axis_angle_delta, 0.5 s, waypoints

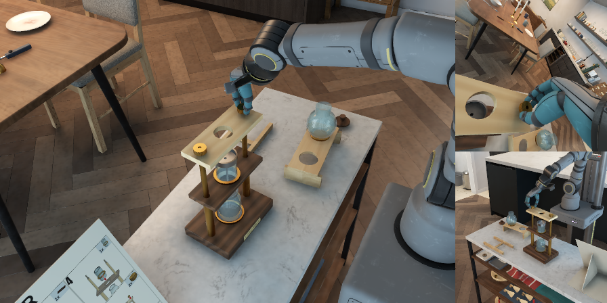R 480 -12 306, 1 1 -100, 80 -59 0, 18, tips 12 23 104, 18 54 106, 4 53 106. Base. Camera 117 589 843, 41 -60 -69, -85 -52 -5

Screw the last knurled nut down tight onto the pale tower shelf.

position: -0.1 0.0 -0.2; rotation: 0.00 0.00 -1.00 71.1; gripper: 0.2; thumb: 0.3 0.9 -0.2; index: -0.1 -0.7 -0.2; middle: 0.0 -0.4 -0.2
base: 0.0 0.0 0.0
